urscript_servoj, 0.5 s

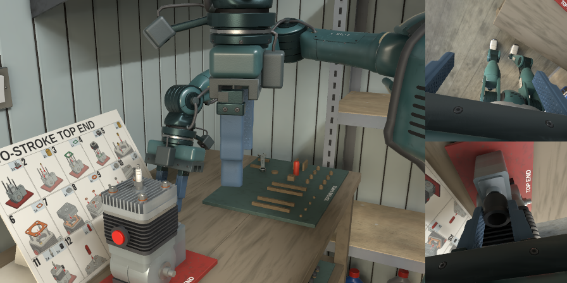R joints 97 37 -115 88 -75 52 155, 531 -139 140, 11 30 -95, -94 35 0, 33. L joints 137 47 -115 119 122 -86 64, 357 179 359, 0 0 -100, 0 -100 0, 110. Torso joints 484. Base. Camera 307 642 516, 16 -94 -29, -99 -17 0
servoj([1.6858, 0.6448, -2.0036, 1.5383, -1.3155, 0.9134, 2.7071]) # right
rq_move(179) # right
servoj([2.3875, 0.8121, -2.0028, 2.0768, 2.1338, -1.4965, 1.1231]) # left
rq_move(0) # left
set_torso([0.484])
set_base([0.000, 0.000, 0.0000])

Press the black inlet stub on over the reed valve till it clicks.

servoj([1.6671, 0.6385, -2.0105, 1.5253, -1.3234, 0.9042, 2.7013]) # right
rq_move(255) # right
